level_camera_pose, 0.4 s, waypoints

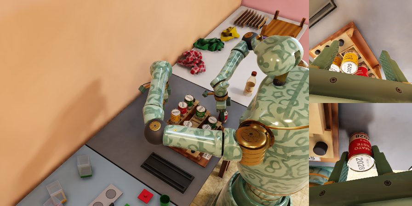R 384 1094 1044, 25 97 -6, 23 0 97, 44. L 40 926 935, 1 100 0, -17 0 99, 80. Base. Camera 1142, 1 70 72, 100 -2 0
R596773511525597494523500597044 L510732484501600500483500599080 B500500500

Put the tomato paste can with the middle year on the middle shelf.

R596774511525597494523500597035 L495730477500600500483500599080
